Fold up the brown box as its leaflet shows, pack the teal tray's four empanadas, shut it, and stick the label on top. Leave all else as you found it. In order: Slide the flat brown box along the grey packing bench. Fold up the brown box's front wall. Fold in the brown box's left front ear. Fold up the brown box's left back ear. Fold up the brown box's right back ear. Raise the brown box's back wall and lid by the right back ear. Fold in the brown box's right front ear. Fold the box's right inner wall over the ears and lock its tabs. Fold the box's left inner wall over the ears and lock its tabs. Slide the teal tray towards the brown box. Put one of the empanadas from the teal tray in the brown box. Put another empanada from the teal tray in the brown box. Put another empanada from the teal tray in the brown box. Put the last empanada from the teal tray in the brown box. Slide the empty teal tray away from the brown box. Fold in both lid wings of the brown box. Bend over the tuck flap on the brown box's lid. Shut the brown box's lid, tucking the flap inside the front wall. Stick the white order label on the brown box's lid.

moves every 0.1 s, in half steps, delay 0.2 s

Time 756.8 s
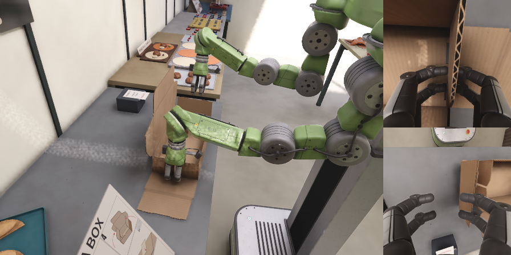C535 R514639522495597474481474405044t518470632i518530631m482530631r482470631e583596502 L494670418499600500482500402000t518510630i518496629m482494629r482509629e568608397

R499538491484500504500
hold
hold
hold
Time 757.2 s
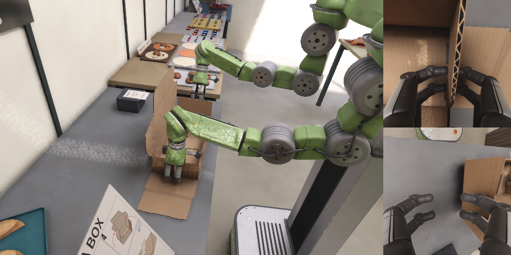C535 R514650521492590458483457411046t518469631i518531631m482531631r482469631e584601506 L494670418499600500482500402000t518510630i518496629m482494629r482509629e568609397

hold
R497524482487500502500
R492546464475500505500
R490534443474500504500
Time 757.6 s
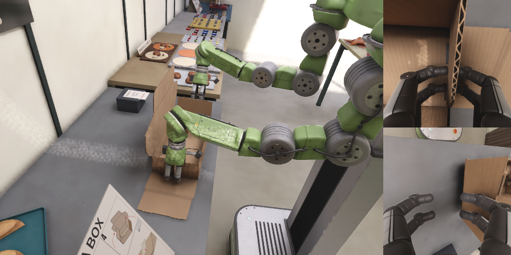C535 R514650521491590457483457412046t518469631i518531631m482531631r482469631e584601506 L494670418499600500482500402000t518510630i518496629m482494629r482509629e568609397

R485498426479502506500
R484478416486502504500
R485476412491500501500
R483484411
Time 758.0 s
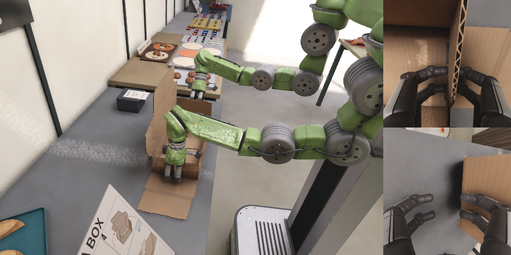C535 R512655510489582443484442420046t518469631i518531631m482531631r482469631e585604505 L494670418499600500482500402000t518510630i518496629m482494629r482509629e568609397

R483496411t500501500i500498500m500498500r500502500
R485506418504500499500i500496500m500496500r500504499
R486516429511500497500t500505499i500490498m500490498r500510497
R492528451523500494500t500512495i500484495m500484495r500519492
